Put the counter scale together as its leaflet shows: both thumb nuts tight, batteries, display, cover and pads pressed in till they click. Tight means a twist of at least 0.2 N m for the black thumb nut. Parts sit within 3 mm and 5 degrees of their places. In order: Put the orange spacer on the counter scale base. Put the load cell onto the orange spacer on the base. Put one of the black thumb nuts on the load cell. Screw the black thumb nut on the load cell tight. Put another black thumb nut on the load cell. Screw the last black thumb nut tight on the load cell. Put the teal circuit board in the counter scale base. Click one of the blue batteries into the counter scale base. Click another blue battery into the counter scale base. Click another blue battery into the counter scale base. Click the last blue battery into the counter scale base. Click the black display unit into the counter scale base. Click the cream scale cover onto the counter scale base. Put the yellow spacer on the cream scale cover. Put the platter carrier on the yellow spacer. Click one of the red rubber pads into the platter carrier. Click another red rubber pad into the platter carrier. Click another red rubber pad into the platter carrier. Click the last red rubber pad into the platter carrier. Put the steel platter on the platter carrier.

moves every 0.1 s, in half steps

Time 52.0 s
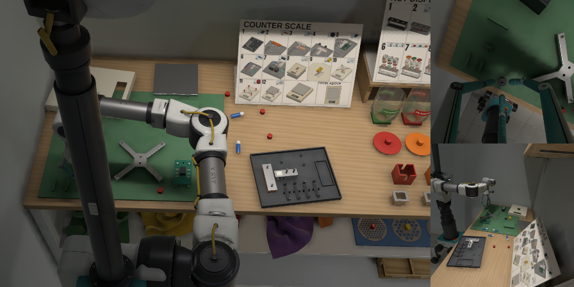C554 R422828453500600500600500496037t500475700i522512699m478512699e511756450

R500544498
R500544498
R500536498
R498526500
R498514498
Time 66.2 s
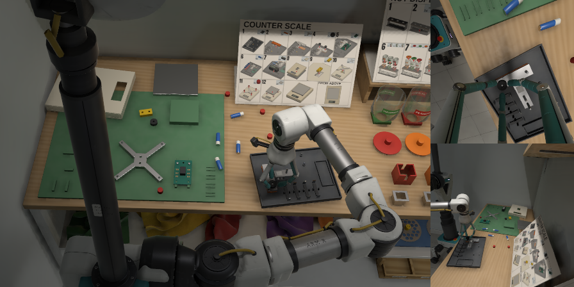C554 R564830460500600500568500573028t500479700i518511699m482511699e607755382

R496502499500360500500
R498506498500362500500
R498510498500368500500
R498506498500408500500e500500500
R498502500500452500500
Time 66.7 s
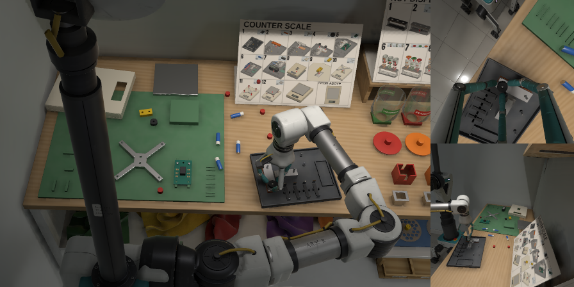C554 R564832460500600499484501599028t500479700i518511699m482511699e607756382

hold
hold
hold
R498498498500546500500t500504499i498499500m502499500
R498498498500592500500t500506499i497498500m503498500
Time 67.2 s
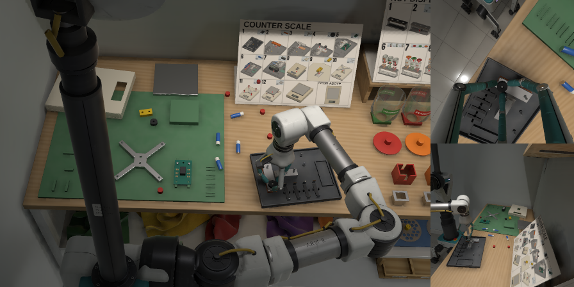C554 R564832460500600499495501600025t500482699i517510699m483510699e607755382

R498498498500626500500t500505500i497498500m503498500
R498498498500636500500t500499500i496498500m503498500e500498498
R496498499500638498500t500511496i485492495m514492495
R496498499500638498500t500524490i471484487m528483487
R496498499500638500500t500530487i465481482m534480482
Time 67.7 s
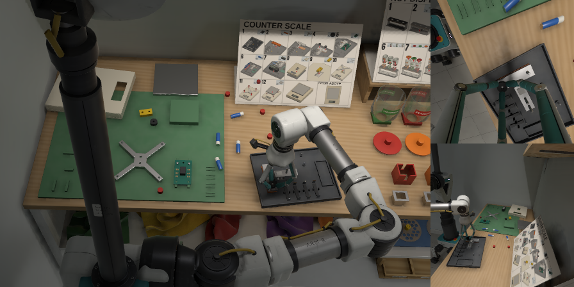C554 R564832460500600499582500557018t500484698i514508699m486507699e607755382

R498496500502638500500t500527489i468482484m532482484
R500496500502638500500i469481484
R500496500500638498500i468480483m533483483e500498500
R500496500500638498500i468479483
R500496500500638500500
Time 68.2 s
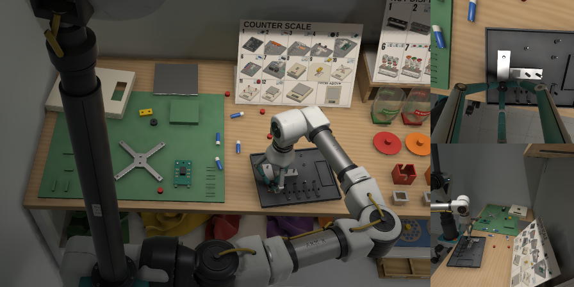C554 R564832460500600499591500459018t500485698i513508699m486507698e607756382

R500496500500638500500
R500494500500640500500t500527489i467479482m534483483
R500494500500640498500e502496496
R500496498500638498500
R500494498500638498500
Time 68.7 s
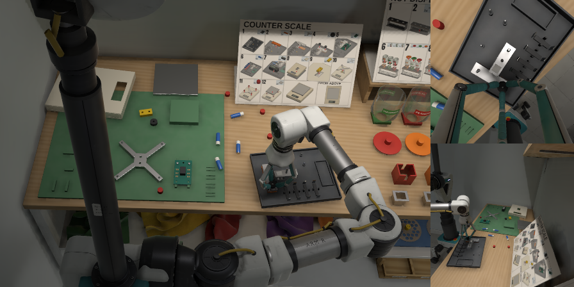C554 R564832460500600500521500402018t500485698i514508699m487507698e607755382

R500496498500638500500
R500496498500638500500
R500494498500638500500
R498494498500638498500e500494500
R498494498500640498500
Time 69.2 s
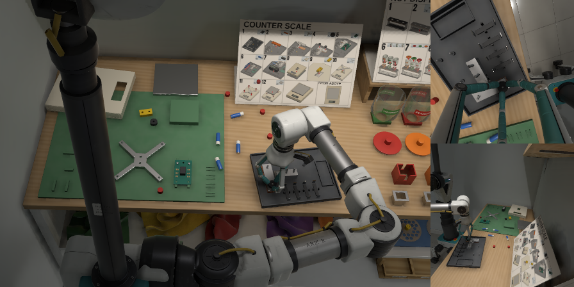C554 R564833460500600500420500440018t500485698i514508699m487508698e607756382

R498494498500640498500
R498496498500638500500
R498496498500638500500t500526490i466478481
R498494498500638500500
R496494498500638500500
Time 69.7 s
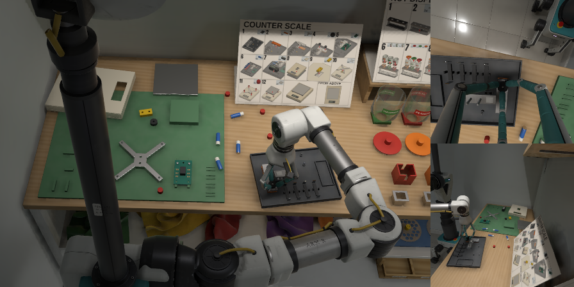C554 R564833460500600500408500540018t500485698i515508699m487508698e607756382

R496494498500630500500
R496494498500592500500
R496494498500548500500
hold
hold
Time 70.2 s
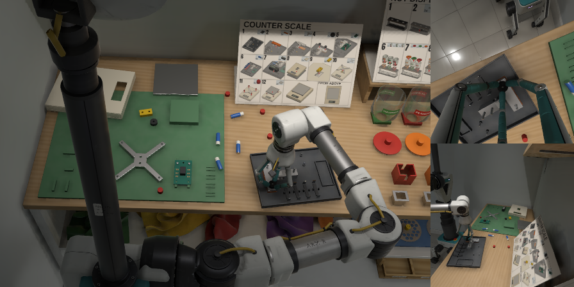C554 R564833460500600500439500579018t500485698i515507699m488508698e607756382

Ri464480481
Rt500520493i473484487m525486489
Rt500507498i490494497m509495497
Rt500499500i501500500m500501500
Rt500499500i501500500m499501500
Ri501500500
hold
R498496498500492500500t500501499
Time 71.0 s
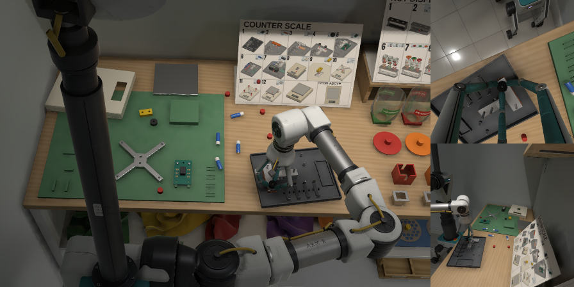C554 R564832460499600500439500579023t500482699i516508699m485509699e607756382

R498494498500454500500e500492500
R498490498500410500500
R498486498500378500500m502500499
R498486498500366500500
R498490498502364500500i501500500m500501500
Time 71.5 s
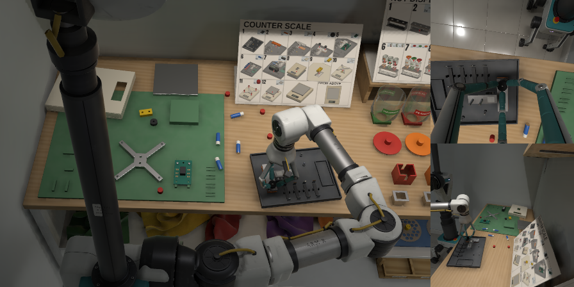C554 R564831460499600499404500528022t500483698i517508699m486509698e607755382

R498494498502362500500t500499501i501501500m497501501
R498496498500362500500t500498501m497501501
R498496498500362498500t500498502i501501500m497501501e500498500
R498498500500362498500t500498501i500501500
R498498498502362500500i500501500
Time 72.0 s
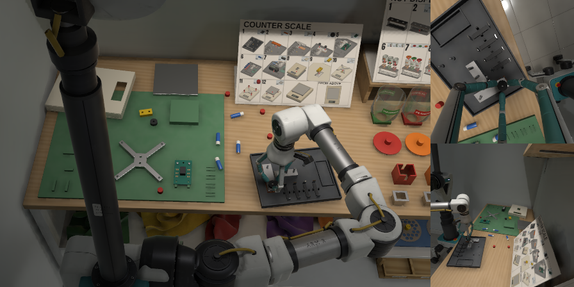C554 R564830460500600500427500432027t500480699i518510699m483510699e607755382

R498498498500362500500
R498498498500362500500
R496496499500362500500e500494502
R496496498500362500500
R498496498502362500500
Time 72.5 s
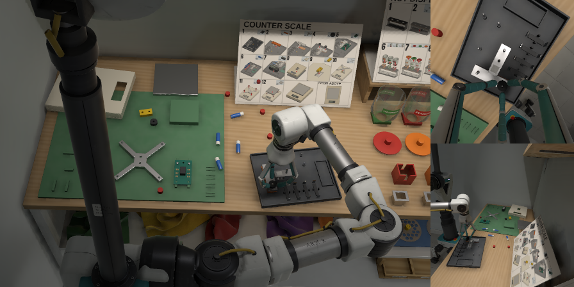C554 R564830460500600499522499402028t500480699i518510699m483510699e607755382

R498498498502362500500
R498498498500362500500
R498496500500362500500
R498496500500362500500
R498498498500362500500
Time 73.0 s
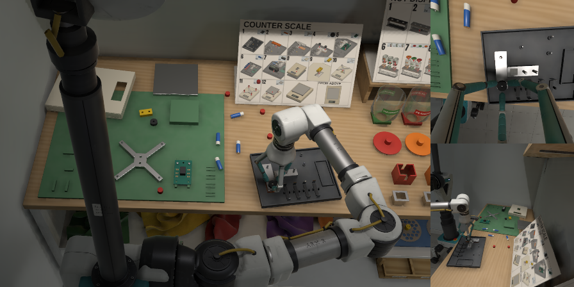C554 R564830460500600500595500469028t500480699i518510699m483510699e607755382

R498498498500362500500e500494500
R498498498500360500500
R498496500500362500500
R498496498500362500500
R498500498500362500500
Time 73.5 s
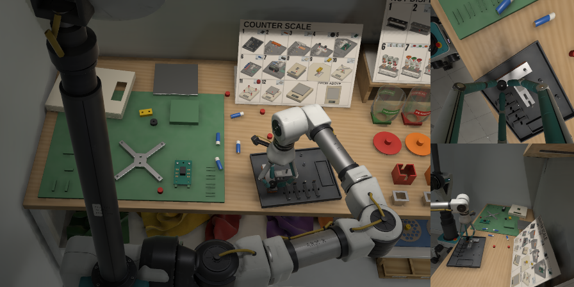C554 R564830460500600500575500567028t500480699i518510699m483510699e607755382

R496502498500362500500
R496506498500362500500
R498508498500370500500
R498508498500408500500
R498502500500452500500
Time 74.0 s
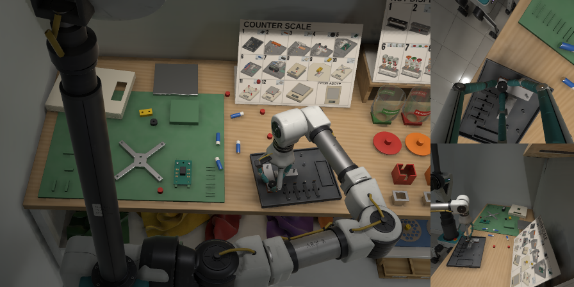C554 R564832460500600500493500600028t500480699i518510699m483510699e607756382

hold
hold
hold
R498498498500546500500t500503500i498499500m502499500e500492500
R498498498500592500500t500505500i496498500m504498500
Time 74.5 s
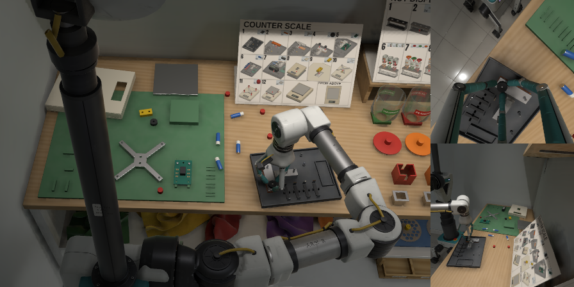C554 R564832460500600500486500599027t500480699i517510699m483510699e607756382

R498498498500626500500t500505500i496498500m504498500
R498498498500636500500t500506498i493496497m507496497
R498498500500638500500t500516494i479488491m520488491
R498498500500638500500t500524490i469482485m530482485
R496496499500638498500i471484486m527484487
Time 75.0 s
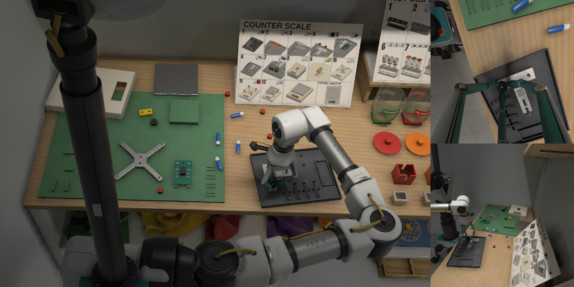C554 R564833460499600499575501566019t500484699i514508699m487507698e607756382

R498496500500638498500i471483486m528485487
R498496500500638498500m529485487e500496500
R498496500502638500500t500523491i470481485m530484486
R500496500502640500500
R500496500500640500500
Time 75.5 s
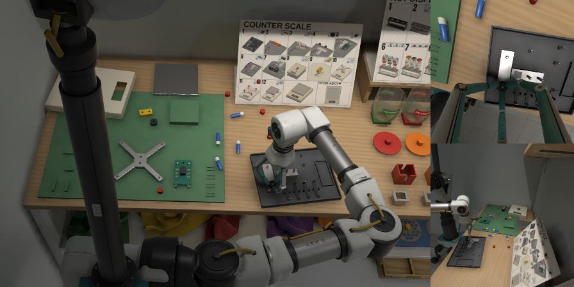C554 R564833460500600500598500479018t500485698i514509699m487507698e607755382

R500496500500638500500
R500496500500638498500
R500496500500638498500e500494502
R500496500500638498500
R500496500500638500500
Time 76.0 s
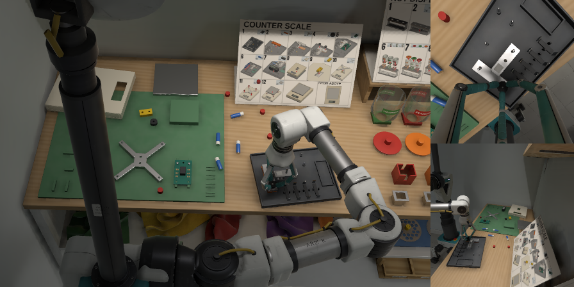C554 R564833460500600500521500402018t500485698i514509699m487508698e607755382

R500496498500640500500i470480484m531485485
R500496498500640500500
R500496498500638500500
R500496498500638500500
R499496496500638500500i468480483m531483485
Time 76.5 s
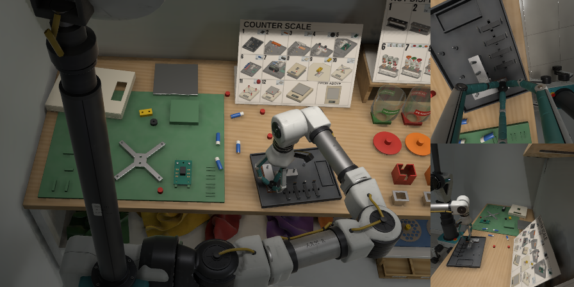C554 R564833460499600500434500425018t500485698i514508699m487508698e607756382

R499496496500638498500e500496500
R498496498498638498500
R498494498498638500500
R498496498500638500500
R499496496500638500500i468481484m530484485
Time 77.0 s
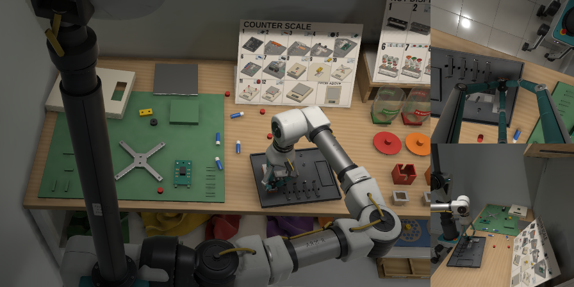C554 R564833460500600499404500529018t500485698i515508699m488508698e607756382

R496494498500632500500
R496494498500592500500
R496494498500548500500
Rt500516494i476486489m521489491
Rt500515495i477486490m521490492
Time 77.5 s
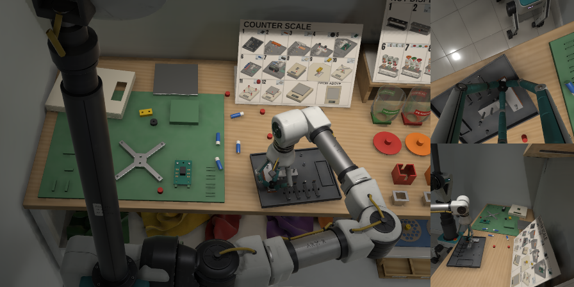C554 R564833460500600500439500579018t500485698i514508699m487508698e607756382

hold
Rt500512496i482489493m516492494
Rt500504499i494496498m506497498
Rt500499500i501500500m499500500
Rt500499500i501501500m499501500
Rt500499500i501501500m499501500
hold
R498498498500494500500t500500499
R498494500500454500500
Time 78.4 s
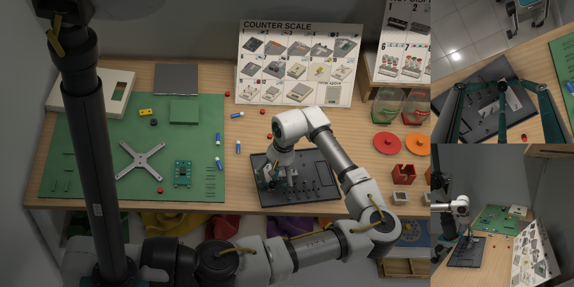C554 R564832460500600500439500579024t500482699i516509699m484509699e607756382

R498490500500410500500e500494500
R498486498502378500500m501500499e500492498
R498486498502366500500m500500499e500492498
R498490498502362500500t500499501i501500500m499500500
R498494498500362500500t500498501m498501501
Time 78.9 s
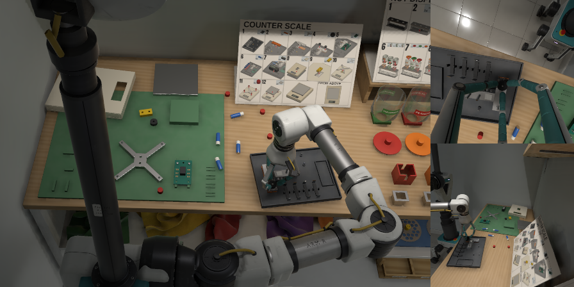C554 R564831460499600500400499508024t500482698i517510699m485509698e607755382

R498496498500362498500i501501500m498501501
R498496498500362498500t500499501
R496498498500362500500
R496498499500362500500m499500500
R498498498500362500500e500494500
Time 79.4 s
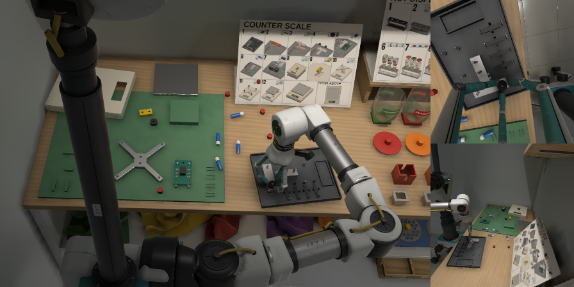C554 R564831460500600499443499418028t500480700i518510699m483510699e607756382

R498496498502362500500
R498496498502362500500
R498496498500362500500
R498498500500362500500
R498498500500362500500
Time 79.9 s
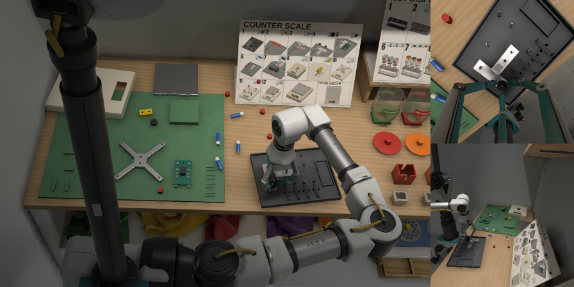C554 R564830460500600500542500409028t500480700i518510699m482510699e607755382

R498498498500362500500
R498496498500362500500
R498496498500362500500e500494500
R498496498500362500500
R498496498500362500500
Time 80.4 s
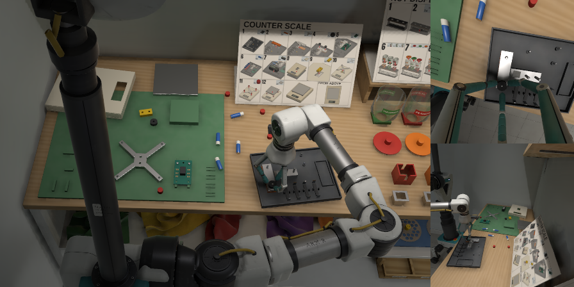C554 R564830460500600499599500490028t500480700i518510699m482510699e607755382

R498498498500362500500
R498498498500362500500
R498498500500360502500
R496498499500360502500
R496502498500362500500e500496500
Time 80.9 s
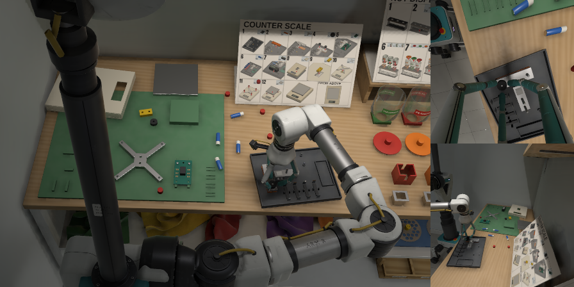C554 R564831460500600500559501581028t500480700i518510699m482510699e607755382

R496506498500362500500
R498508498500370500500
R498508498500408500500
R498504498500452500500
hold
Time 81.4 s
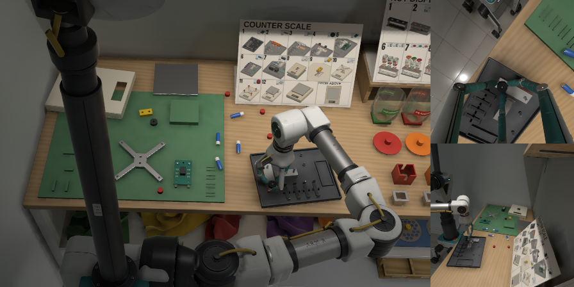C554 R564833460500600500482500598028t500480700i518510699m482510699e607755382

hold
hold
R498498500500546500500t500503500i498499500m502499500
R498498500500594500500t500505500i496497500m504498500
R498498498500628500500t500505500
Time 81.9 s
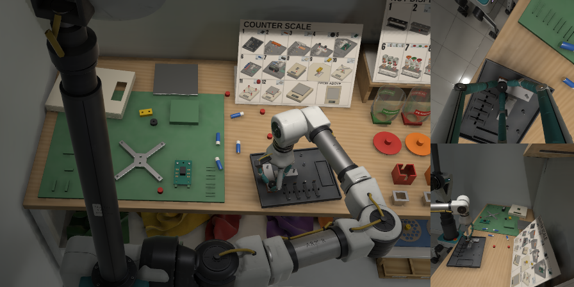C554 R564833460500600500494500600025t500482700i517510699m483510699e607755382

R498498498500636500500t500502499i500499500m500499500
R498498498500638498500t500512496i487493495m512492495
R498498500500638498500t500521491i474486488m524485489e500496500
R498496500500638498500t500524490i470484486m527484487
R498496500502638500500t500522491m526486488
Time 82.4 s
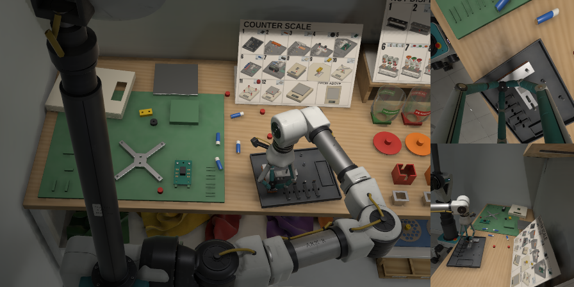C554 R564833459500600499587500549018t500485698i514508699m486507698e607755382

R498496500502638500500t500524491i469482485m529486487
R500494500502638500500t500525490i468481484m531485485
R500494500500638500500i468480484m532485485
R500496500500640500500e500498500
R500496500500640498500
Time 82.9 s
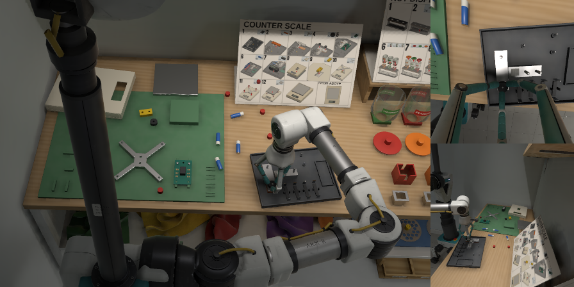C554 R564833460499600500586500450018t500485698i514508699m487507698e607756382

R500494500500638498500
R500494500500638500500
R500494498500638500500
R500494498500640500500
R500496498500638498500e500496500
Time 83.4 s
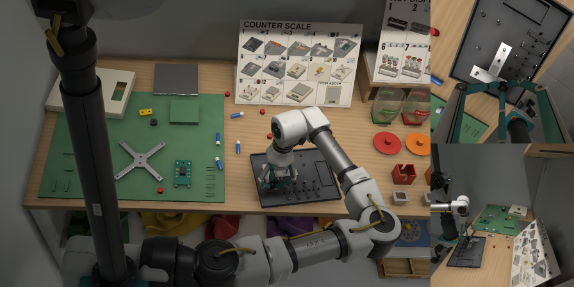C554 R564833460499600500500500400018t500485698i514508699m487507698e607756382

R500496498500638500500
R501494496500638500500t500524491i467480483m532486485
R501494496500640500500
R499494496498638500500
R499494496498638500500
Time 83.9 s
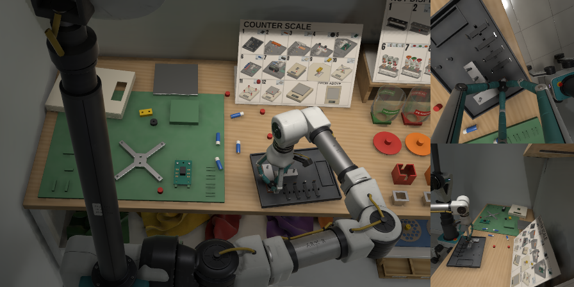C554 R564833460500600500414500450018t500486698i514508699m487508698e607756382

R499494496500638500500e500500498
R497494496500638498500
R496494498500638498500t500523491i467481484
R496496498500638500500
R496494498500632500500e500494502
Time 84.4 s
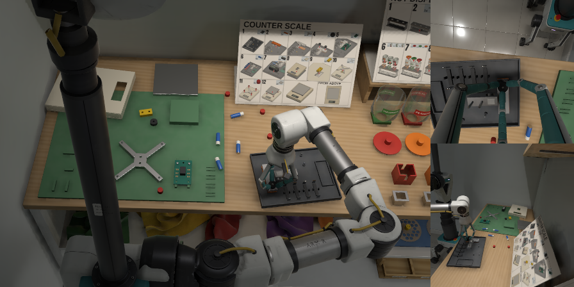C554 R564833460500600500413500549018t500485698i515508699m488508698e607756382

R496494498500592500500
R496494499500548500500t500521493i470483486m528488488
Rt500519494i472485487m526489489
Rt500521493i469483485m528488488
Rt500523491i466482483m531487486
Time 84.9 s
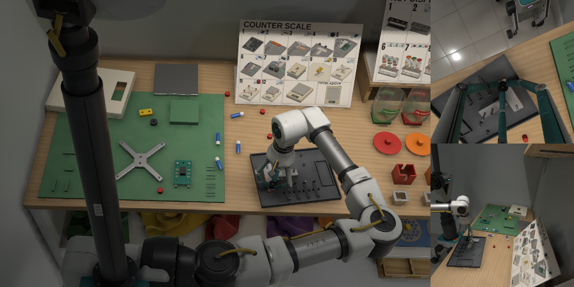C554 R564833460500600500440500580018t500485699i515508699m487508698e607755382

Rt500518494i474486489m523490491
Rt500506498i491495497m508497497
Rt500499500i501500500m499500500
Rt500499500i501501500m499501500
R496496498t500499500i501501500m499501500
Ri501501500
R496496498500492500500
R498492498500454500500i500500499m500501500
R498488498500410500500i499500500
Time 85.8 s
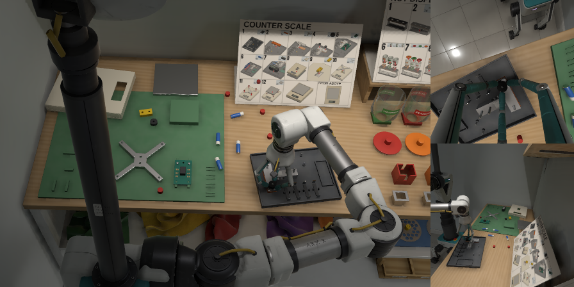C554 R564832460500600500428500570024t500482699i517509699m484509699e607755382

R498486498500378500500m500501499
R498488498500366500500
R498492498500362500500t500499500i501500500m499501500
R498494498500362500500t500498500i501501500m498501501
R498496500500362500500
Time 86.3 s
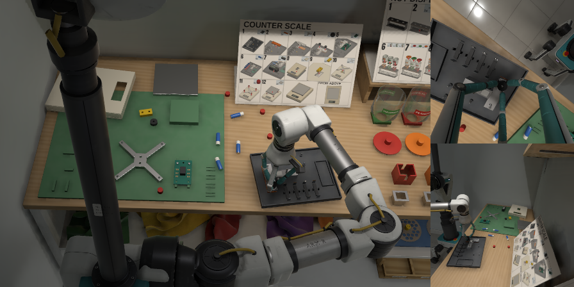C554 R564831460500600500403499477026t500481699i517510699m484510699e607756382

R498496500500362500500t500498500e500498500
R498498498500362500500t500499501m499500501
R498496498502362500500
R498496498502362500500
R498496498502362500500
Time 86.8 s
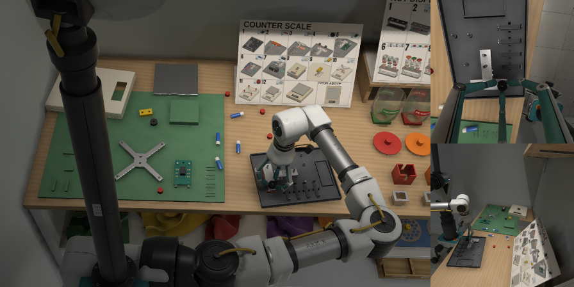C554 R564831460500600500471500404028t500479700i518510699m482510700e607756382

R498498498500362500500e500496500
R498498498500360500500
R496498499500360500500
R496498499500362500500
R498498498500362500500
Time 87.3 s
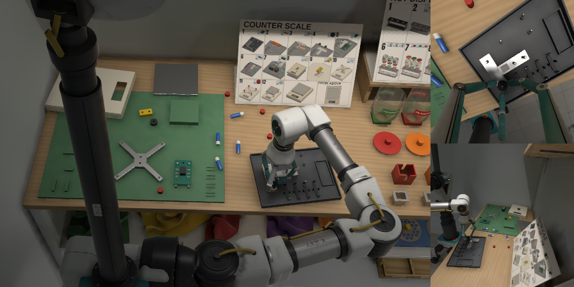C554 R564831460500600499568500427028t500479700i518510699m482510700e607755382

R498496498502362500500
R498496498502362500500
R498496498502362500500e500494498
R498498498500362500500
R498496500500362500500
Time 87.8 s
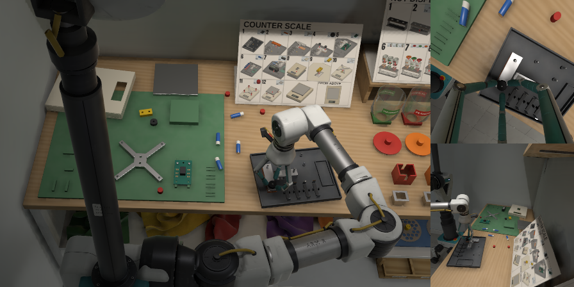C554 R564831460500600500598500521028t500479700i518510699m482510700e607755382

R498498498500362500500
R498498500500362500500
R498500498500362500500
R496502498500362500500
R496506498500360500500e500498500
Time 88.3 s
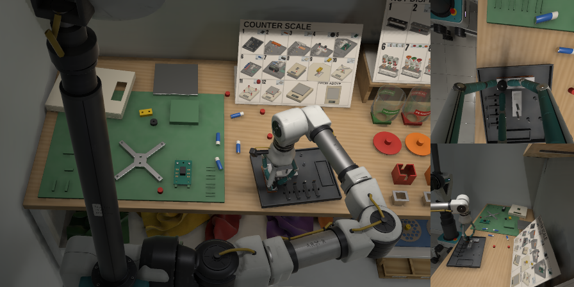C554 R564831460500600500531500595028t500479700i518510699m482510700e607756382

R498508498500368500500
R498506500500408500500
R498502498500452500500
hold
hold
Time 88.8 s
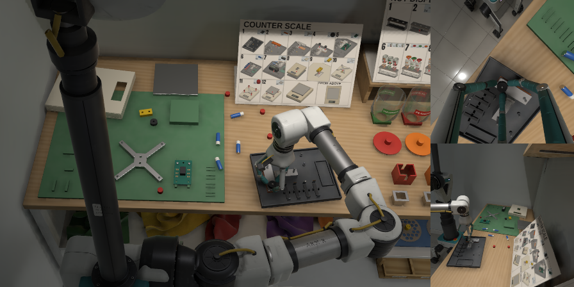C554 R564833460500600500480500598028t500479700i518510699m482510700e607755382

hold
R498498498500550500500t500504500i498499500m503498500
R498498498500598500500t500506500i496498500m505497500
R498498498500634500500t500506500i496498500
R498498500500642500500t500501499i496498500m500500499
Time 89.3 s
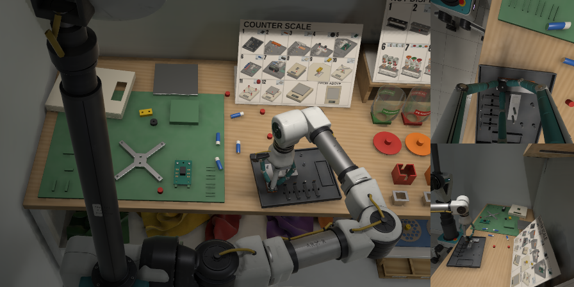C554 R564833460499600500525500597022t500483700i516509700m485509700e607756382

R496498499500644498500t500514495i484491494m516491494e500498500
R498498500500644498500t500526489i470483485m531482485
R498498500500644500500t500535484i460477477m541476477
R498496500500644500500
R498496502500646500500t500534485i459476476m541477477
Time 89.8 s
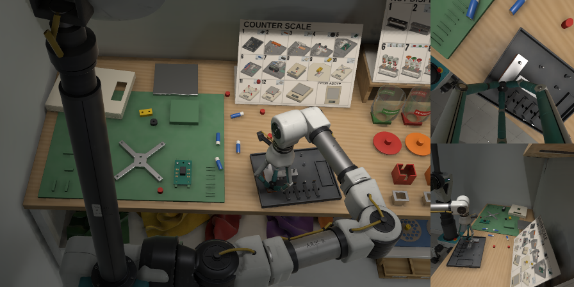C554 R564833459500600499597501524017t500486698i513509699m487506699e607756382

R500496500500646498500t500535484i458474475m543478475
R500496500500646498500m544478475e502496496
R500496500500646498500
R500496500500646500500
R500496498502644500500i458472475
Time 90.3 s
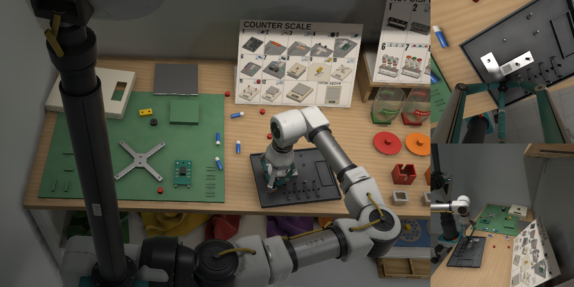C554 R564833460500600499557500418017t500486698i513509699m487507699e607756382

R500496498502644500500
R500496498500644498500
R500496498500646500500t500534485i458472475m545479475e500498498
R500496498500646500500
R501496496500646500500
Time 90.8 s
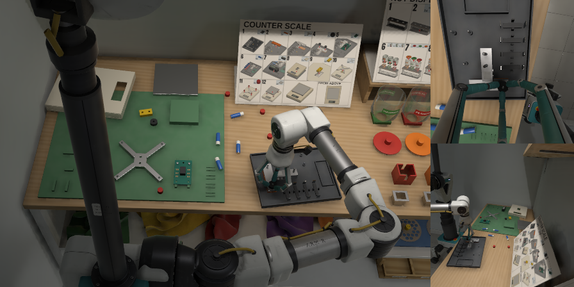C554 R564833460500600500454500411017t500486698i514508699m487507699e607756382

R501496496500646500500
R499496496498644500500
R499496496498644500500e500498500
R499496496498644500500
R497496496500638498500i456475474m542477476
